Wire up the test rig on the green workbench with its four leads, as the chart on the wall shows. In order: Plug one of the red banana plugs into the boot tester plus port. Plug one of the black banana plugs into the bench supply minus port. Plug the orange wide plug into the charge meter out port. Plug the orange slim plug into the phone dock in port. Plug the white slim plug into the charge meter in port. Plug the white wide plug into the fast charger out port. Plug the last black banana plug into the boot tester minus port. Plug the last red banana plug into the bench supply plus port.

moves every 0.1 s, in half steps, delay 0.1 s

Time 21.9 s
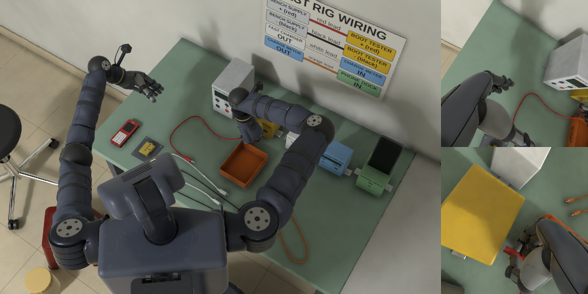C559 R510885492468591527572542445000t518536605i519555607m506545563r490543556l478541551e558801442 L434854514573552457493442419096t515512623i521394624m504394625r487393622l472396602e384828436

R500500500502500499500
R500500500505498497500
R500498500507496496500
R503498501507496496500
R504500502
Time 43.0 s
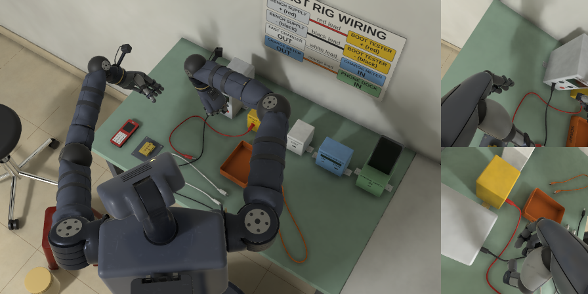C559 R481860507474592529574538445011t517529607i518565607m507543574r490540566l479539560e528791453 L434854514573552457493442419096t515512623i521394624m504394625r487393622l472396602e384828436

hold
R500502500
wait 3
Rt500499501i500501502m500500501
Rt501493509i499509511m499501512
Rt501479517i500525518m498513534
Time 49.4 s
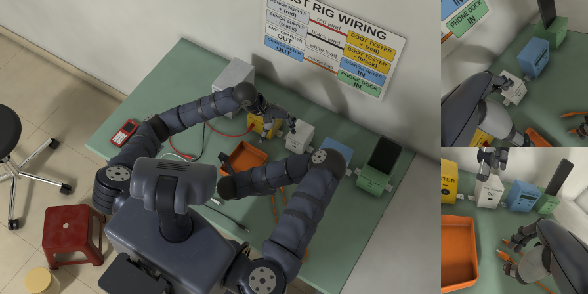C559 R525875437508597523593484533023t515528624i524565625m506566626r490540566l479539560e560787405 L537853470502596472410489457096t515512623i521394624m504394625r487393622l472396602e441838469

R497500502
L497500502
hold
hold
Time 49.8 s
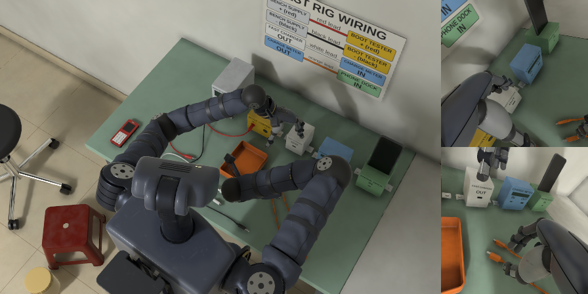C559 R528875435509597523594484530023t515528624i524565625m506566626r490540566l479539560e562787402 L541853467501596472409489461096t515512623i521394624m504394625r487393622l472396602e445838470

hold
hold
R506518510500502500500t500502500i500499500m500498499
R509536520t500507498i500496499m500495498r500500498l500500498e504540502
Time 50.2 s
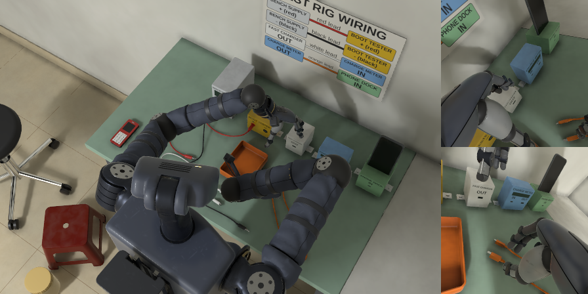C559 R528875435509597523594484530023t515528624i524565625m506566626r490540566l479539560e562787402 L541853467501596472409489461096t515512623i521394624m504394625r487393622l472396602e445838469

R510548522500502500500t500502500i500499500m500498500r500500499l500500499e509560499
R510550517500502500500t500507498i499497499m500496499r500500498l500500498e507558500
R506544510t500498501i500500501m500500501r500500501l501500501e506550499
R502534503t500502500i500498500m500498500r500500501l501500500e506550494
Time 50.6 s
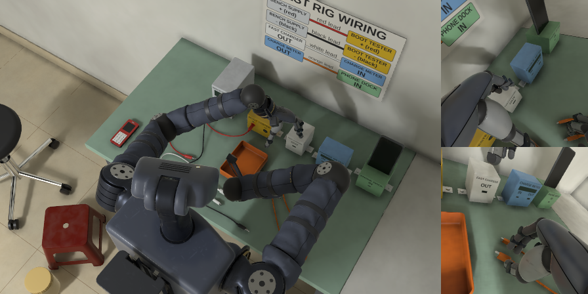C559 R530884440509597522595485528016t515532623i523563625m506563625r490540565l478539559e563797402 L540853468501596472409489460096t515512623i521394624m504394625r487393622l472396602e445838469

R502520499t500498502m500498501l500500501e508534493
Rt500501501i500495500m500495500e504510495
R504504500t500502501m500495500
Rt499504500i500496500m500495500
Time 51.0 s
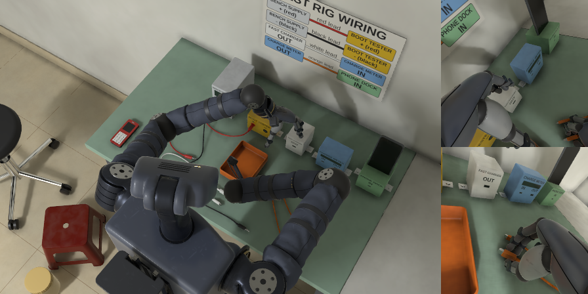C559 R530888440509597522595484528011t516534624i523561625m506560625r490540566l478539559e565803401 L540853467501596472409489461096t515512623i521394624m504394625r487393622l472396602e445838469

Rt499504500i500495500m500495500
Rt499500500i500495500m500499500
Rt500503499i500498499m500498499
Rt500510496i499497498m500495497r500500498l501500498
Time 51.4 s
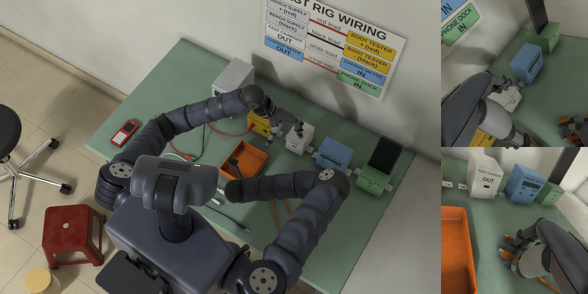C559 R530888440509597523595484528005t516536625i524556626m506556626r490540566l478539559e565803401 L540853467501596472409489461096t515512623i521394624m504394625r487393622l472396602e445838469

Rt501517494i498494497m499492496r500500497
R500502500t501517494i498493497l501501497
R502488499499502503500m499492496r500500497
R504472500499504505500i499492497r500500497l501500498
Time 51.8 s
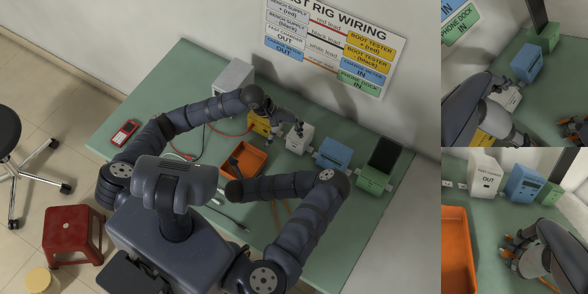C559 R530888440509597522595484528003t516538624i523557625m506555625r490540563l479539557e565803401 L540853467501596472409489460096t515512623i521394624m504394625r487393622l472396602e445838469

R508448498496508514500t501510497i499495498m500494497r500500497l500500498
R514434496494514522500r500500497l500500498
R523438496494518529500t501511496i499494498l500500498
R530452496496518533500r500501497l500501498
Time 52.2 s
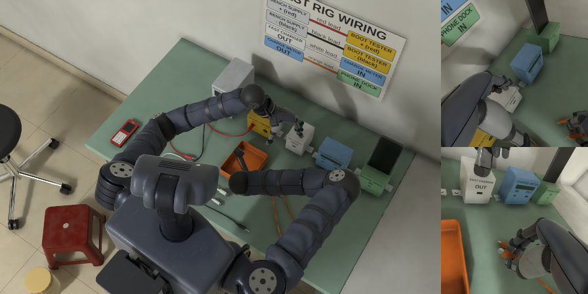C559 R532879440501598520597494522004t516537624i523556625m506555625r490540560l479540555e571797397 L540853468501596472409489461096t515512623i521394624m504394625r487393622l472396602e445838469

R535464496497518534500i500495498l500501498
R537472497498518533500i499495498l500501498
R537478497498518533500m500495498r499501499
R537482497499518535500
